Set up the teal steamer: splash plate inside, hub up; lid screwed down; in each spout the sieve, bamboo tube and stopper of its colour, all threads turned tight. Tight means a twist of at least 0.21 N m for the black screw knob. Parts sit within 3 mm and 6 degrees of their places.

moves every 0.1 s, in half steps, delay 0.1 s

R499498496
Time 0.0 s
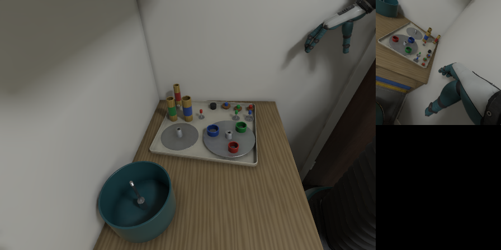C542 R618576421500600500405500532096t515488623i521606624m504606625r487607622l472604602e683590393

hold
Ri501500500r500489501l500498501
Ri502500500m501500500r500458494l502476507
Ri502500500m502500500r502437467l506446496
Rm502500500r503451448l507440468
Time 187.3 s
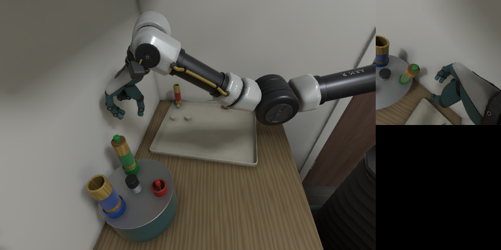C542 R453580354500600505400500503039t515520624i524574625m506574625r490540566l478540558e545572345

R532528621508506499500
R534528620508504499500
R534528620508504499500
R534526620508504499500
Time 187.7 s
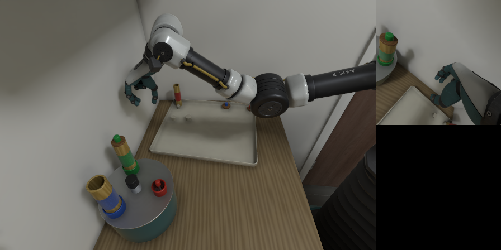C542 R458586377501600509400500506039t515520624i524574625m506574625r490540566l479540559e549578360

R532528621508506499500
R531526619506506500500
R532528621508506499500
R532526621508506499500
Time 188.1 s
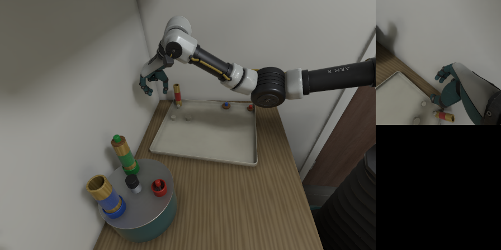C542 R464592400502599514400501509039t515520624i524574625m506574625r490540566l479540559e555581375

R531528619508506499500
R531526612506504500500
R527524597506504500500
R524518579506504500500
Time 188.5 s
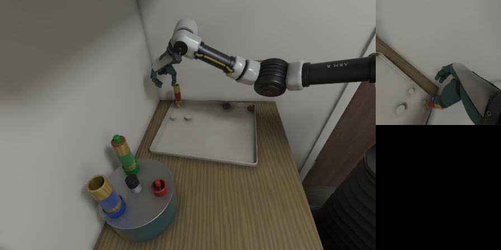C542 R469597422504598519401501513039t515520624i524574625m506574625r490540566l479540559e561580387

R519514559
R518512551504502500500
R516514547
R516516545504502500500
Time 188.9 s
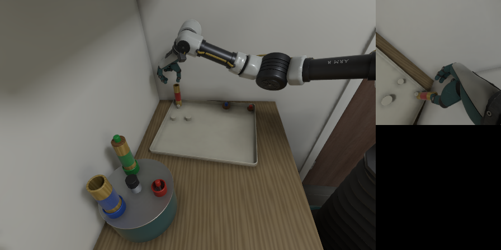C542 R472601436504598521401501515039t515520624i524574625m506574625r490540566l479540559e564578392

R515518544
R513522538504502499500
R512524530
R508526516502502499500
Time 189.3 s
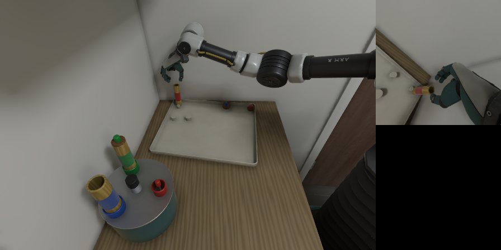C542 R475605445505597523401501516039t515520624i524574625m506574625r490540566l479540559e565576394

R507516506
R506506500
hold
hold
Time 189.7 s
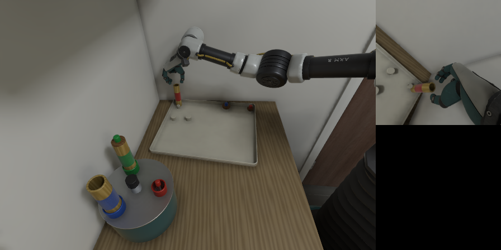C542 R475609448505597524401501517039t515520624i524574625m506574625r490540566l479540559e564576393

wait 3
R507494495
hold
hold
R505496496
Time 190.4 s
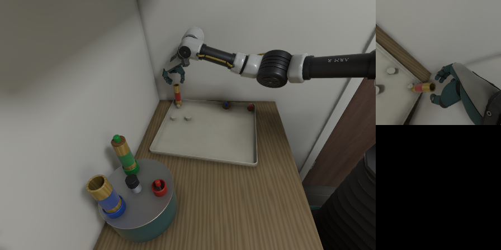C542 R475609447506597524401502517039t515520624i524574625m506574625r490540566l479540559e565577394

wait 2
R504506499501500502500
R503518497
R503528497501500504500
R503528497t500505500i500496500m501496500
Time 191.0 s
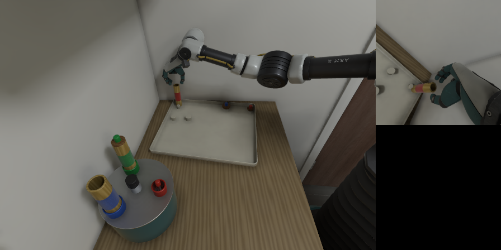C542 R475611447505597524401501517039t515520624i524574625m506574625r490540566l479540559e565578394

R504526499
R504522499i500496500m500496500
R506514498498500501500t500504500i500496500m500496500
Ri500496500m500496500
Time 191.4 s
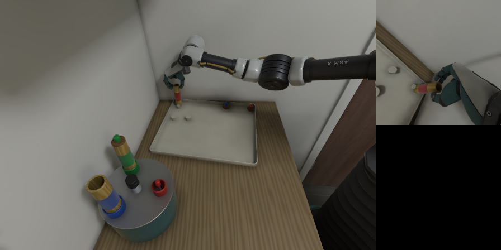C542 R475617447504597524401500517030t515524624i524570625m507570625r490540566l479540559e566580394

Rt500504500i500496500m500496500
Rt500499500i500496500m500501500
Rt500501500i500501500m500501500
Rt500506499i500499500m500498500
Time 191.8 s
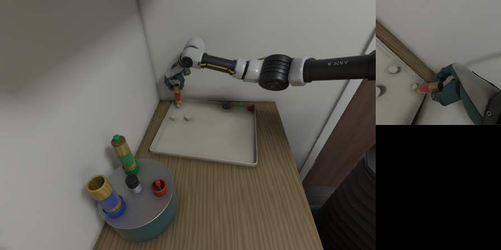C542 R475618447504597524401500517026t515526625i524566625m506567625r490540566l479540559e567581394

Rt501511498i499497499m500495499r500500497l500500497
Rt500508498m500496499
Rt500508498i499495499m500496498r500500497
Rr500500497l501500498
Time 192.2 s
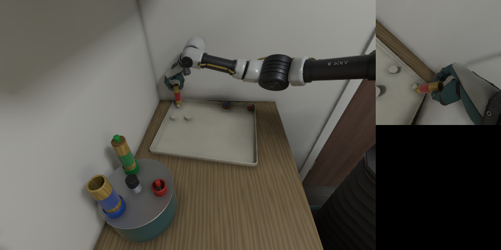C542 R475618447504597524401500517024t515528624i523566625m507567625r490540563l479540557e567580394

Rm499496499l501501498
R505486496t501509498r500500497l500501498
R505472496m500495499r500500497l500500498
R504456494l500500498
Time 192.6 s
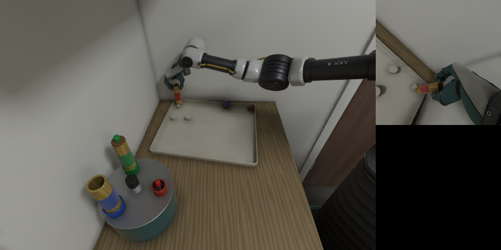C542 R475618447504597524401500517024t515528624i523566625m506567625r490540560l479540554e567580394

R505448490r500501498l500501498
R506448478
R504454462
R504462449r499501499l500501499
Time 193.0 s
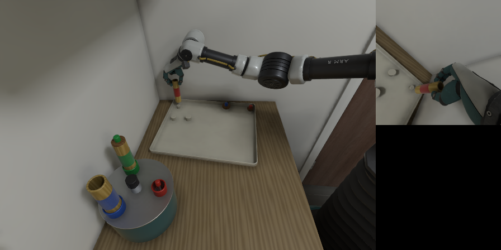C542 R474610446503597524401499517024t515528624i523566625m506566625r491541558l479541552e567579395

R503470441
R504472434t501510497
R504470421r500501499
R502466407t501511497i500494498m500494498
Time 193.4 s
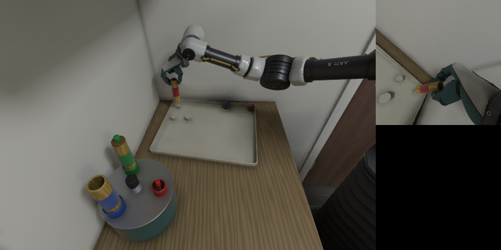C542 R474604435503597524401499517023t515528624i523566625m506566625r490542557l478542551e569582396

R500464390r500501499
R498464380
R499464376
R499464376
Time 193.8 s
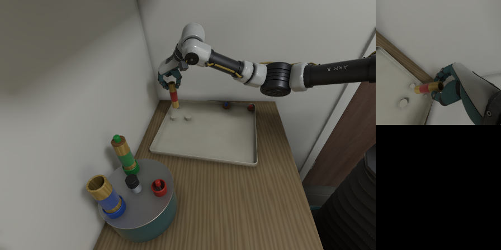C542 R474598416503597524401499517023t515528624i524566625m507566625r490543556l478542551e567587391

R499462376
R499462376
R499462376
R501464375
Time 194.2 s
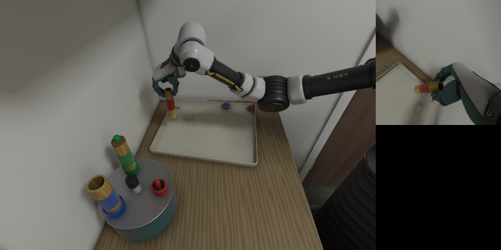C542 R473592393503597524401499517023t515528624i524566625m507566625r490543556l478542551e560591376

R499464376
R499464376
R499462376
R500464378
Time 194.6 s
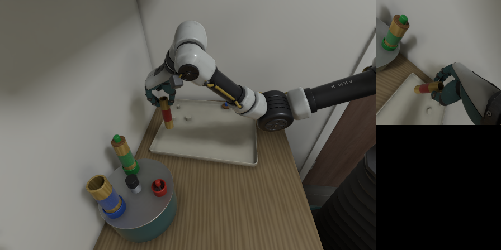C542 R473586370503597524401499517023t515528624i524566625m507566625r490543556l478542551e554591355

R500464378
R499464376
R500464378
R499466389
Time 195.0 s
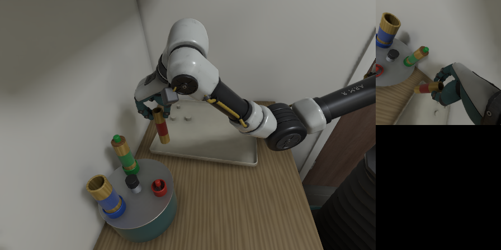C542 R472580347503597524401499517023t515528624i524566625m507566625r490543556l478542551e551587334

R500472406
R501478425
R500484440500500500500
R500486446
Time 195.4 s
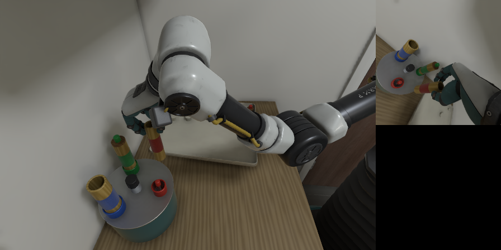C542 R471575328504597524401499517023t515528624i524566625m507566625r490543556l478542551e552580320

R501488448
R503492447
R501496448
R502504456
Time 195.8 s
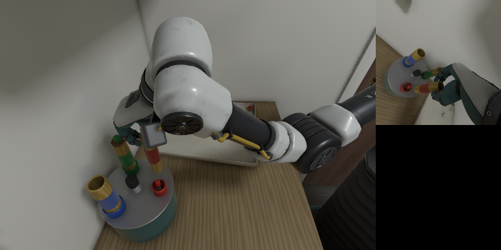C542 R471574318504597524401500517023t515528624i524566625m507566625r490543556l478542551e553577313

R502514473
R504518488
R503510497
hold
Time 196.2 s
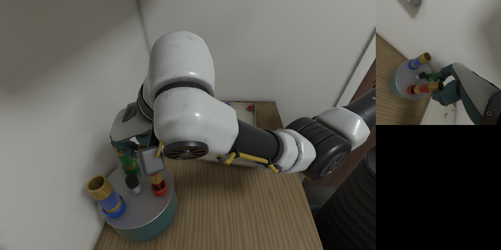C542 R471576312504597524401500517023t515528624i524566625m507566625r490543556l478542551e554577310

hold
Rm499493497
hold
R502498499
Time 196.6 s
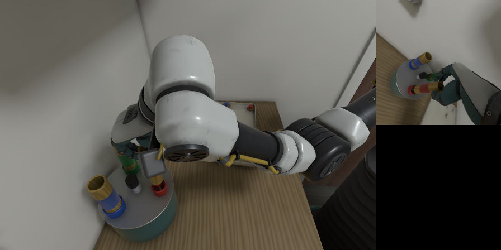C542 R471577312504597524401500517023t515528624i524566625m507566625r490543556l478542551e554577310

R500498500
hold
hold
hold
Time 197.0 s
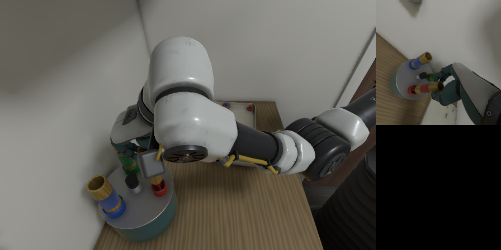C542 R471577313504597524401500517023t516528624i524566625m506566625r490543556l478542551e554577310

hold
R504500499
R504504499
R504510499
R502510499
R504510499
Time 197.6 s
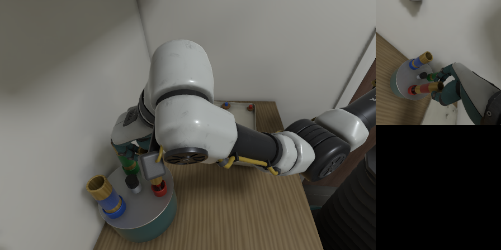C542 R471578313504597524401500517023t516528624i524566625m506566625r490543556l478542551e555578310

R504510499
R504510499
R502510499
R502508499
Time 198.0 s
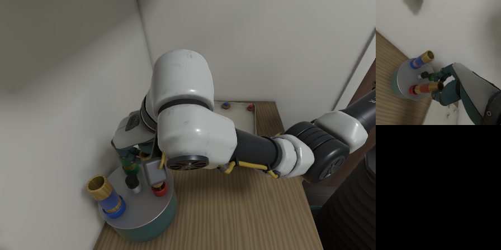C542 R471581313504597524401500517023t516528624i524566625m506566625r490543556l478542551e555580310

R504510500
R504510499
R504510499
R502508499
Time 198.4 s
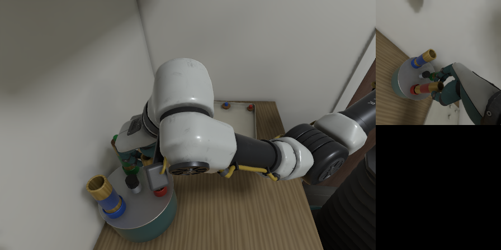C542 R471584313504597524401500517023t516528624i524565625m506566625r490543556l478542551e556582311

R502508499
R502508499
R504510499
R504510499
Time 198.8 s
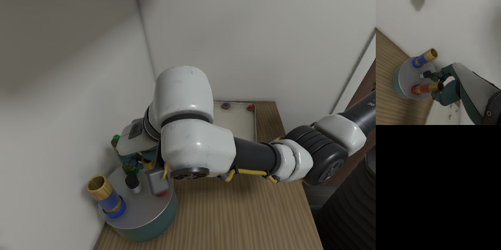C542 R470586313504597524401500517023t516528624i524566625m506566625r490543556l478542551e556583311

R504510499
R504508499
R504510499
hold
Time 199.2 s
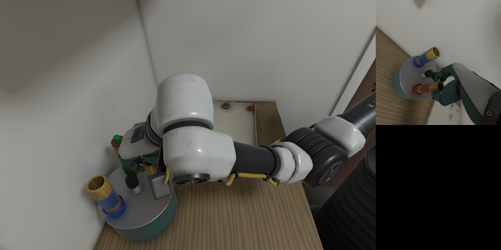C542 R471588313504597524401500517023t516528624i524565625m506566625r490543556l478542551e557585311

R502502499
hold
hold
hold
R504494499t500507498i499496499m500496498
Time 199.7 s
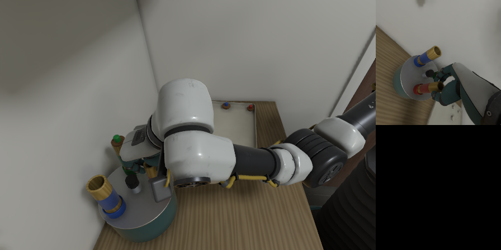C542 R471590313504597524401500517023t516528624i524566625m506566625r490543556l478542551e557586311

Rt500502500i500499500m500499500
R504492499t500499500i500502500m500502500
R502490499t500497500i500504500m500504500
R502480499t500494500i500507500m500506500r500500501l500500501
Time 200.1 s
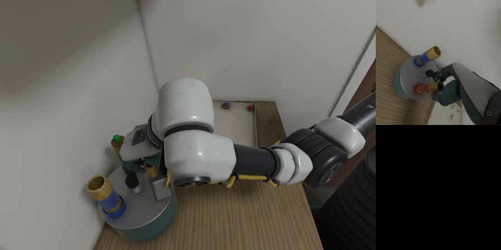C542 R471589313504597524401500517026t515526624i524567625m506567625r490543556l478542551e557586311

R502468499t500494500m500506500r500500503l500498503
R505460502500502500500t500496500r500499503l501497504
R505462509500504500500t500505500i500496500m500496500r500498509l501497508
R510480526500508500500m500496500
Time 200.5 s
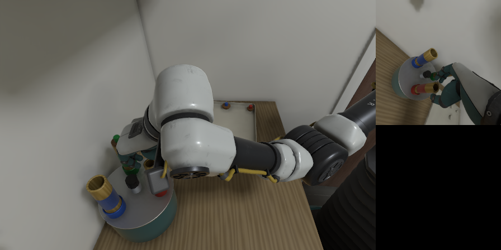C542 R471584313504597524402500517038t515520624i524573625m506573625r490542559l479540554e556583311

R514500542498512501500i500495500m500496500l500500504
R521524560496518501500i499500500m501500500
R525540574494522502500t500505499i499498500m500498500r500500499l500501499
R529554590494528500500t500501500i500499500m500499500r500499500
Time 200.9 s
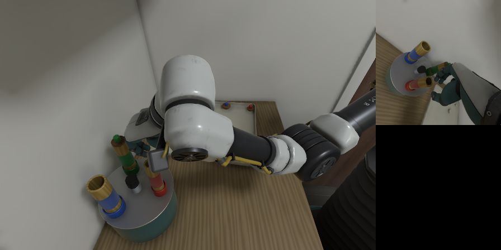C542 R473586321505597522403499526027t515526624i524568625m507569625r490541566l478539560e556585314

R530562598494530502500t500505499i500496500m500497500r500500499
R533568601494532502500t499500500i500499500m500499500r500500501l501500500
R533570601494532502500t500505499i500498499m500497499r500500499l501500499
R534570603494534502500t500497501i500501500m500500501r500500501l500499501
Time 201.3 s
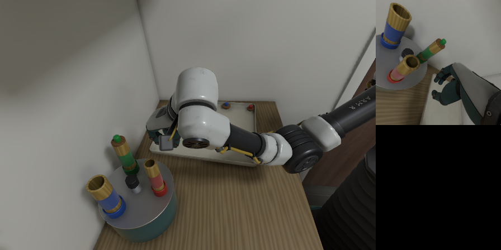C542 R479598340508598516410500544021t515530624i523566625m506567625r490540566l479540559e558598327

R533568601494534502500
R529562592497530503500m500501501
R527554580497526503500
R521540560497520503500
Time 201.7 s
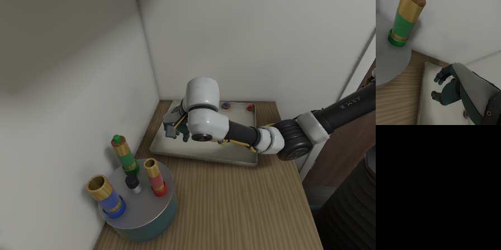C542 R484611358509599511421500562024t515527624i523566625m506567626r490540566l478539560e564607343

R516526541499514503500
R508510520
R503502507500502500500
hold
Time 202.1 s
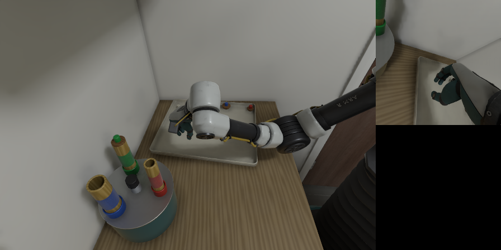C542 R486617365508599509427499568024t515527625i523566625m506567626r490540566l478539560e568611352

hold
hold
B500503496
B501511485
B504522469
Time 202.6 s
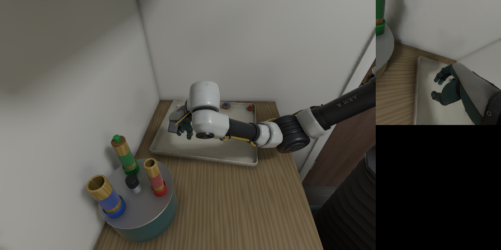C542 R486617366508599509427500568024t515527625i523566625m506567626r490540566l478539560e568611352

B506533453
B508542440
B509549431
B510552427
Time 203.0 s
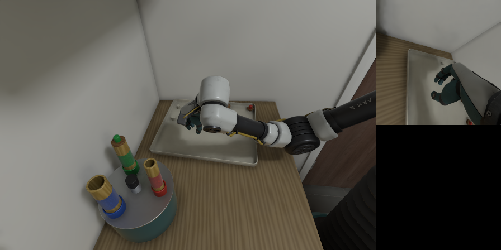C542 R497617373510599508435500576024t515527625i523566625m506567626r490540566l478539560e576611349

B510551428
B509546433
B507539443
B505530455
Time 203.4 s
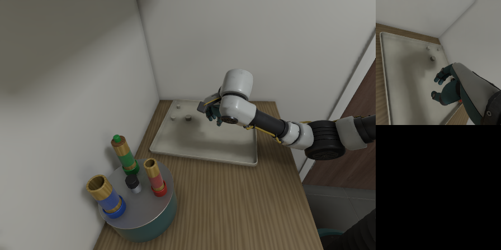C542 R517616381511599506452500588024t515527625i523566625m506567626r490540566l478539560e590611343

R503496500 B503519472
hold
hold
hold
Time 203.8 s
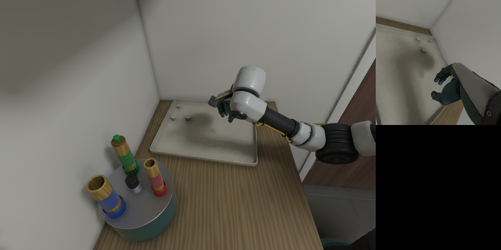C542 R526616385511599505461500592024t515527625i523566625m506567626r490540566l478539560e596611340

hold
hold
R501494493
hold
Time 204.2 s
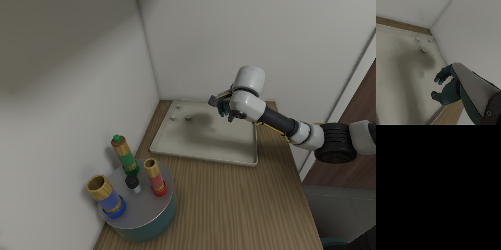C542 R526617386511599505460500592024t515527625i523566625m506567626r490540566l478539560e595611340

hold
hold
hold
hold
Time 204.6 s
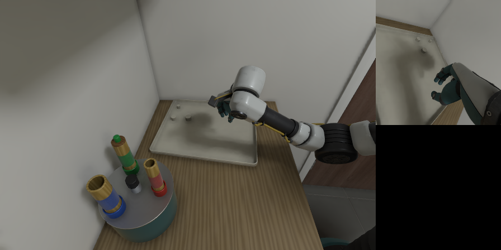C542 R526617385511599505460500592024t515527625i523566625m506567626r490540566l478539560e595611340

R513498510500504500500
R524502524500510503500
R543508548499520504500
R557512565499526507500
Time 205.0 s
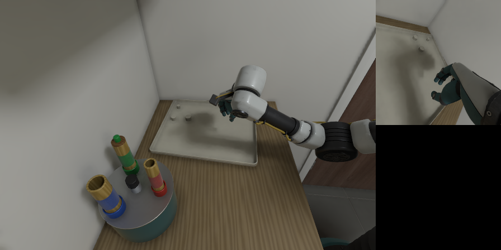C542 R529617388511599504464500593024t515527625i523566625m506567626r490540566l478539560e597611342

R571514582499532507500
R578518589499536507500
R581518594499538507500
R580520593499536507500
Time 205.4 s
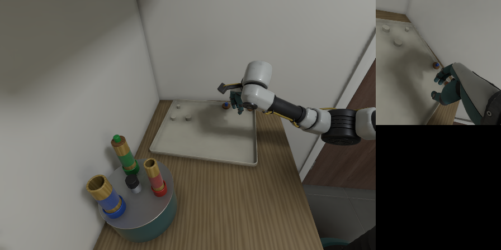C542 R541621404507600501484500599024t515527625i523566625m506567626r490540566l478539560e609610356

R571516582500532508500
R561516566500528506500
R547514552501522504500
R540514542501518504500
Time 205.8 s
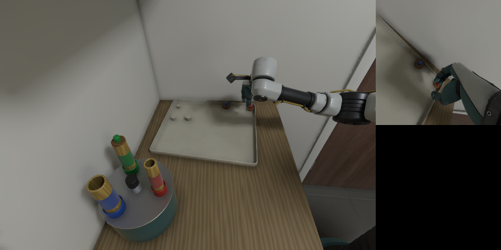C542 R553625418503600500504500600024t515527625i523566625m506567626r490540566l478539560e624604370

R534516537501516504500
R531518531500514503500
R523522523500512503500
R514524514
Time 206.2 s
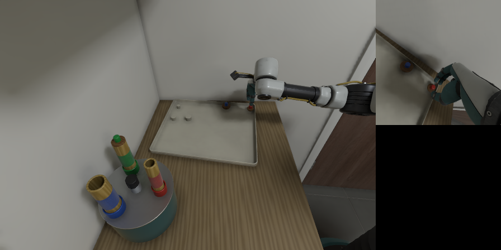C542 R559629426500600500515500599024t515527625i523566625m506567626r490540566l478539560e631600375

R507516504501504501500
R503506500
hold
hold
